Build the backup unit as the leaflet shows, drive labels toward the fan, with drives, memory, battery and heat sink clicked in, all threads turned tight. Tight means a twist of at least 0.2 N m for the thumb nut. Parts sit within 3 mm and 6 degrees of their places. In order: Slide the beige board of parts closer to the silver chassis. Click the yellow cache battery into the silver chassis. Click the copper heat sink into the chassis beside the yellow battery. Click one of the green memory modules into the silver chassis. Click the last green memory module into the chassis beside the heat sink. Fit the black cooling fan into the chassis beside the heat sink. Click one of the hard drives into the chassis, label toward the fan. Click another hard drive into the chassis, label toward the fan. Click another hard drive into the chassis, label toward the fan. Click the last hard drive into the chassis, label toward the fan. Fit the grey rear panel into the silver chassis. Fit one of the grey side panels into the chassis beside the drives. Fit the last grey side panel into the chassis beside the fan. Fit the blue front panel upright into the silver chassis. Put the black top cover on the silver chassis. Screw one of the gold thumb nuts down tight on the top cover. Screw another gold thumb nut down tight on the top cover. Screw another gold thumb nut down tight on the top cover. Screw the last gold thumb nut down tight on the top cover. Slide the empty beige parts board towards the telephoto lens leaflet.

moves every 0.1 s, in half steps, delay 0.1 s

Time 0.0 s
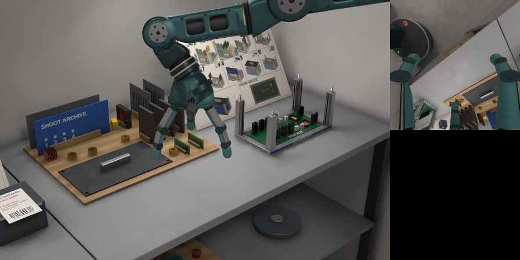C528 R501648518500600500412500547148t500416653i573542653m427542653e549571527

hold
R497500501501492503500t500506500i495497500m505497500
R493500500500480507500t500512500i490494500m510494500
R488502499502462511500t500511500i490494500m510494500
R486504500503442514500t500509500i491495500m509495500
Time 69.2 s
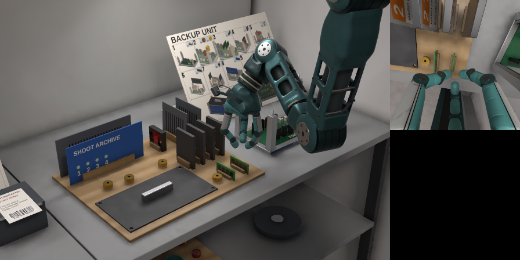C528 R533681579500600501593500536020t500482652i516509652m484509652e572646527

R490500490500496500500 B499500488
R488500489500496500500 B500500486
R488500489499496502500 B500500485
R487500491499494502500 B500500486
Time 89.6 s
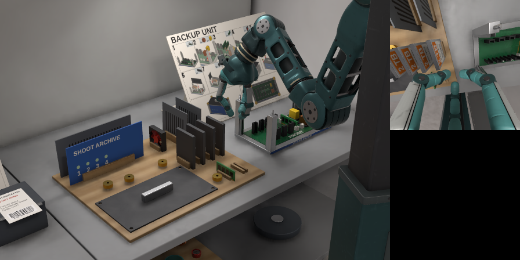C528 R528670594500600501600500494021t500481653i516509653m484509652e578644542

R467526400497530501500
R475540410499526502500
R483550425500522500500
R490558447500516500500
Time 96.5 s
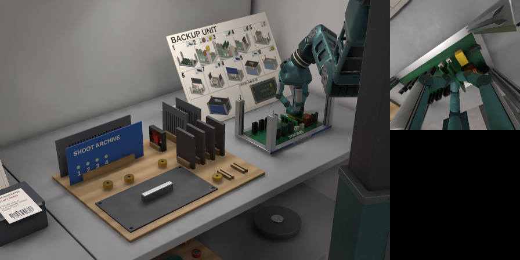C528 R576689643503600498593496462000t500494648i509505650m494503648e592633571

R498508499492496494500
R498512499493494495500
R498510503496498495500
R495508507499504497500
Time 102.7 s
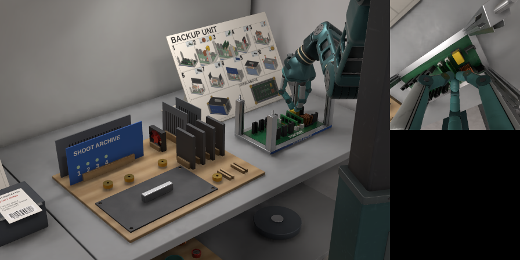C528 R577685643500600503593501463004t500489652i509505652m492504652e593634569

R485510519t500504500i496498500m504498500
R485508519t500505500i496497500
R489512512t500504498i495497497m506497496
R495518504t500505497i494497496m507496496
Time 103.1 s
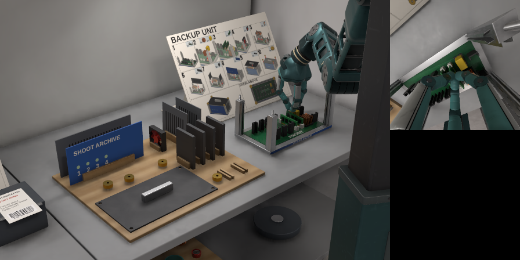C528 R575687647500600502592500462000t500492653i508504653m493504654e592631573

R498520499t500505497i494496496
R501526498499500502500t500514492i482489488m520489487
R501534498t500524485i470483476m531482475
R501532498t500530479i465480467m535480467
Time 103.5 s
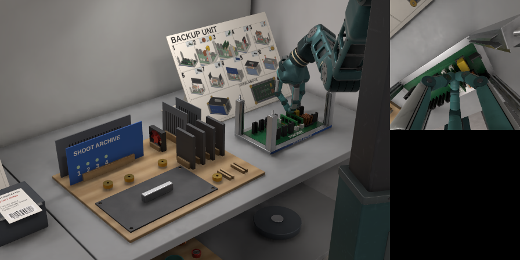C528 R574689647500600502592501462000t500493652i507504652m495503652e591631574

R501530496i466480468
hold
hold
R501516498t500526482i469482472m532482472
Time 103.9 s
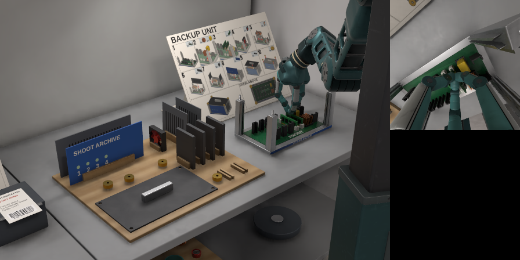C528 R574690647499600503592502462000t500494652i505503652m495503652e592630574

R501500498t500515491i481489486m519489486
R501486498t500497499i501501498m499501498
R499470497t500485501i513507501m487508501
R493446493t500483500i517510501m483510501
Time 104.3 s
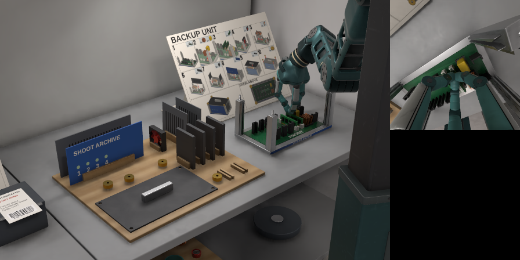C528 R574689647500600501592501462000t500493652i506504652m494503652e592631573

R479430488t500483501i515509501
R458424483500498500500t500491500
R438428477m496502500
R421436470
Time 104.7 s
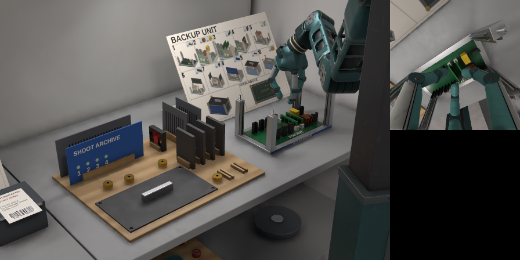C528 R570676645499600502593501462035t500474653i522513652m478513653e590631573

R412446466498498499500
R404454463
R402462462
R401470461499498502500
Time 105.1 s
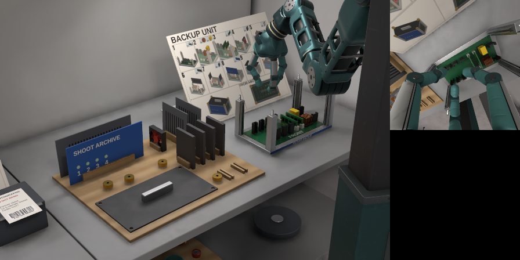C528 R553664638500600502593500463037t500473652i523513652m477513653e582632571

R400478462
R398482461500498500500
R396486460500498500500
R396490457
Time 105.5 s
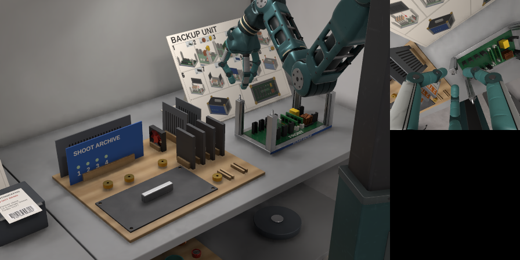C528 R532659630500600501593500464037t500473652i523513652m477513653e572631569

R396496457497498501500
R396502460
R398506461500496500500
R399512460
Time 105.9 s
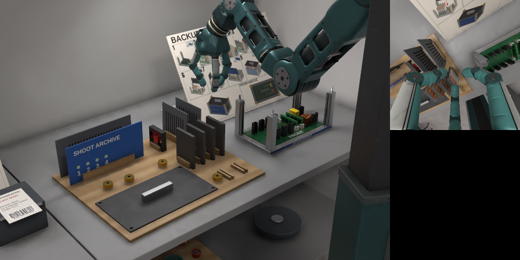C528 R511658622500600500594500466037t500473652i523513652m477513653e561628567

R399518460
R399528460499498502500
R404536463
R415548465
